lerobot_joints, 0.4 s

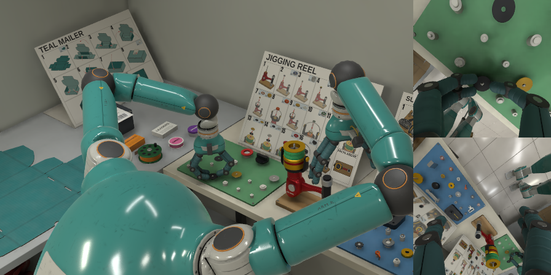R joints 133 67 -69 99 113 -106 -89, 482 -156 254, 1 0 -100, -90 43 0, 126, tips 0 -75 146, 12 74 147, -12 74 147. L joints 110 92 -90 115 -84 72 8, 467 325 8, 0 -1 -100, 79 -62 1, 19, tips 0 20 129, 12 -15 131, -12 -16 130. Torso joints 356. Base. Camera -536 -1011 1153, 51 69 -52, 77 -63 -8
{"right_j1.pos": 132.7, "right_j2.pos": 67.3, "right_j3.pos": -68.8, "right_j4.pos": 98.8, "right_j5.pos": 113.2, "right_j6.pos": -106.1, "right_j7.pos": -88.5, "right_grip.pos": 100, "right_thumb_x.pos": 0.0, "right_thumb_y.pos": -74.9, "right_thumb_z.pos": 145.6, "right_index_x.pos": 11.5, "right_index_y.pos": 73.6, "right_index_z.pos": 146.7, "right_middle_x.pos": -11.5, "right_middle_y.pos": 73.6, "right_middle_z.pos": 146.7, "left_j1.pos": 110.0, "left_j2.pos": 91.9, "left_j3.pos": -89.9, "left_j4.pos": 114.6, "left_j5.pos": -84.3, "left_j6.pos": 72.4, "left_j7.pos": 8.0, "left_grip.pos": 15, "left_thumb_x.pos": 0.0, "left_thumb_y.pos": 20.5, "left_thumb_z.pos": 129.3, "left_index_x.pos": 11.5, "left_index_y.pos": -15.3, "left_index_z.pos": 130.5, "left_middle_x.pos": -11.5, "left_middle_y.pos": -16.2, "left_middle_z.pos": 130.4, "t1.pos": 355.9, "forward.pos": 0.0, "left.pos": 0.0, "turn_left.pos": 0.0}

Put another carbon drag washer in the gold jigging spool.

{"right_j1.pos": 132.7, "right_j2.pos": 67.3, "right_j3.pos": -68.8, "right_j4.pos": 98.8, "right_j5.pos": 113.2, "right_j6.pos": -106.1, "right_j7.pos": -88.6, "right_grip.pos": 100, "right_thumb_x.pos": 0.0, "right_thumb_y.pos": -74.9, "right_thumb_z.pos": 145.6, "right_index_x.pos": 11.5, "right_index_y.pos": 73.6, "right_index_z.pos": 146.8, "right_middle_x.pos": -11.5, "right_middle_y.pos": 73.6, "right_middle_z.pos": 146.8, "left_j1.pos": 110.2, "left_j2.pos": 92.0, "left_j3.pos": -89.8, "left_j4.pos": 114.6, "left_j5.pos": -84.1, "left_j6.pos": 72.7, "left_j7.pos": 8.0, "left_grip.pos": 3, "left_thumb_x.pos": 0.0, "left_thumb_y.pos": 16.7, "left_thumb_z.pos": 127.7, "left_index_x.pos": 11.5, "left_index_y.pos": -12.8, "left_index_z.pos": 129.6, "left_middle_x.pos": -11.5, "left_middle_y.pos": -12.1, "left_middle_z.pos": 129.6, "t1.pos": 355.9, "forward.pos": 0.1, "left.pos": 0.0, "turn_left.pos": 0.0}
